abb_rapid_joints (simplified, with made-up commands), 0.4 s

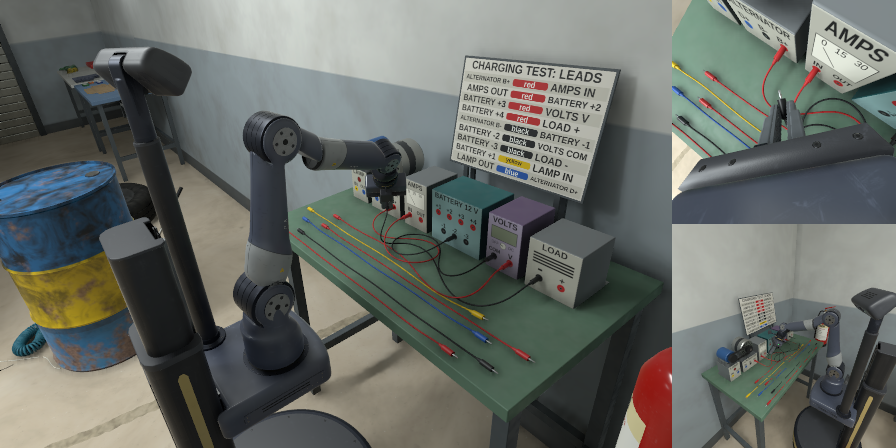R joints -5 19 89 27 52 -59, 531 122 115, 32 39 -86, 78 -63 0, 11. Torso joints 398. Base. Camera -215 -815 723, 45 75 -48, 82 -56 -10
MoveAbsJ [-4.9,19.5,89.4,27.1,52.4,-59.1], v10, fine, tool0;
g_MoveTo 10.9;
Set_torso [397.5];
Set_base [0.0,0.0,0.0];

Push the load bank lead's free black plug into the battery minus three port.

MoveAbsJ [4.2,17.0,92.6,23.5,48.2,-50.1], v300, fine, tool0;
g_MoveTo 0.0;
